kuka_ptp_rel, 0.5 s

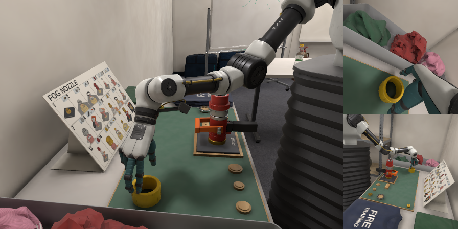R joints 40 8 55 29 -67 -40, 626 -246 86, -1 0 -100, 85 53 -1, 96, tips 15 -11 124, 24 99 126, 6 104 126, -10 40 66, -21 39 60. Torso joints 447. Base. Camera 867 198 490, -55 -72 -42, -79 61 -2

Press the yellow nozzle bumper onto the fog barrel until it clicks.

PTP_REL {A1 -0.08, A2 -0.30, A3 -0.40, A4 -0.57, A5 0.98, A6 0.54}
